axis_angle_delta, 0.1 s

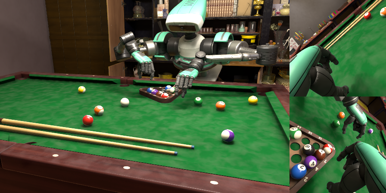R 608 -63 119, 1 0 -100, 7 100 0, 36, tips 15 12 124, 16 82 126, 7 44 74, -9 41 66, -21 39 60. L 663 159 71, 38 -5 -92, -92 2 -38, 37, tips 15 -11 124, 15 -82 126, 6 -44 74, -10 -41 64, -22 -39 58. Base. Camera 1673 616 396, -80 -52 -29, -54 84 -2

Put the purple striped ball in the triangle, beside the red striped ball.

right position: 0.0 0.0 0.0; gripper: 3.6; thumb: 0.0 -0.1 0.0; index: 0.0 0.0 0.0; middle: 0.0 0.0 0.0; ring: 0.0 0.0 0.0; little: 0.0 0.0 0.0
left position: 3.5 4.7 0.0; rotation: 0.99 -0.07 0.13 4.1; gripper: 3.7; thumb: 0.0 0.0 0.0; index: 0.0 0.0 0.0; middle: 0.0 0.0 0.0; ring: 0.0 0.0 0.1; little: 0.0 0.0 0.1
base: 0.0 0.0 0.0
